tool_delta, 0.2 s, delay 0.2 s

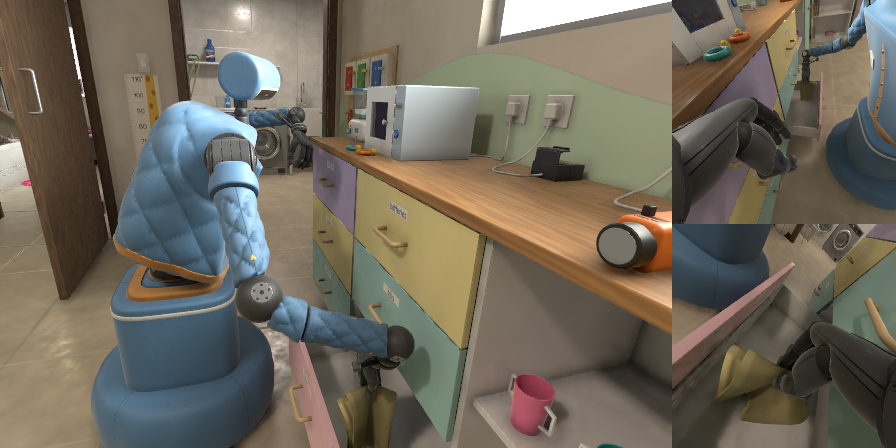R 96 679 727, 1 100 -4, -29 5 96, 3, tips 15 31 124, 24 50 125, 6 51 126, -13 48 121. L -160 252 1462, -34 90 -27, -74 -8 67, 27, tips 17 -25 124, 25 -69 125, 6 -69 124, -14 -68 121. Camera 1021, 1 33 95, 100 -3 0

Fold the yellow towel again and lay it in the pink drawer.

R499556548507498500497t507540481i498477488m500485492r500500500 L500500500500500500501t500501500i500500500m500500500r500499500
